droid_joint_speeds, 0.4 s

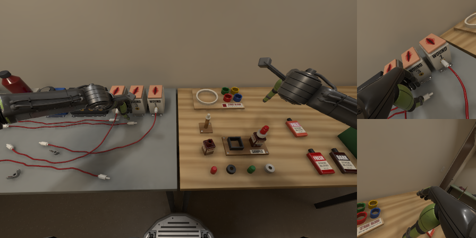R joints 71 65 -70 119 23 -92 103, 539 -367 224, 46 -9 -88, 56 -74 36, 96, tips 15 -12 123, 21 106 124, 4 106 125, -13 107 122, -28 104 102. L joints 92 51 -112 101 52 -47 73, 553 230 69, 0 -9 -100, -100 -4 1, 24, tips 15 -27 125, 21 -66 125, 4 -66 125, -13 -67 122, -28 -69 109. Torso joints 460. Base. Head 0 50. Camera 101 -1 574, 64 0 -77, 0 -100 0

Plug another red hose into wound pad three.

[0.00, 0.00, 0.00, 0.00, 0.00, 0.00, 0.00, 0.00, 0.000, 0.000, 0.000, 0.000, 0.000, 0.000, 0.000, 0.000, 0.000, 0.000, 0.000, 0.000, 0.000, 0.000, 0.000, -0.17, -0.04, -0.07, -0.08, -0.22, 0.16, 0.14, 0.75, 0.000, 0.000, 0.000, 0.000, 0.000, 0.000, 0.000, 0.000, 0.000, 0.000, 0.000, 0.000, 0.000, 0.000, 0.000, 0.001, 0.000, 0.000, 0.000, 0.00, 0.00]
